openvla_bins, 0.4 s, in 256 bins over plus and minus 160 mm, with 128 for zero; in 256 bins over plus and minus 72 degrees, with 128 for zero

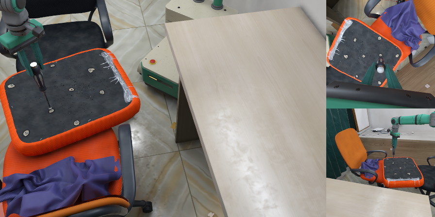R -447 -139 1125, -3 63 77, -64 58 -50, 35. Camera 1684, 1 -61 -79

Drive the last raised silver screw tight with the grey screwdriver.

128 128 128 125 185 199 51
